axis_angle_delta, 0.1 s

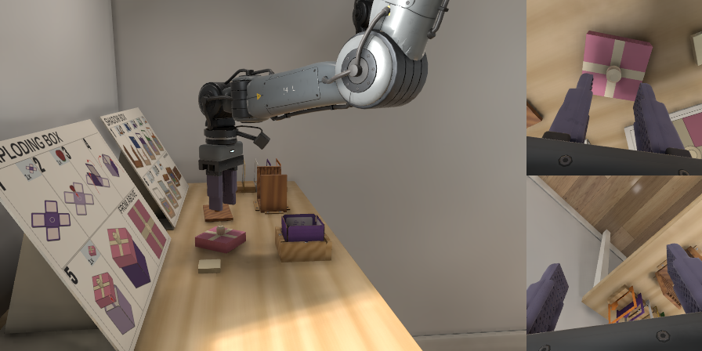R 328 -375 1069, 0 0 -100, 0 100 0, 94. L 485 88 855, 0 0 -100, -2 100 0, 40. Base. Camera 3 779 1090, 48 -85 -21, -87 -49 0

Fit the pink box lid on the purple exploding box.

right position: 0.0 0.0 0.0
left position: 0.4 0.1 -2.4; rotation: 0.20 0.71 0.68 0.1
base: 0.0 0.0 0.0
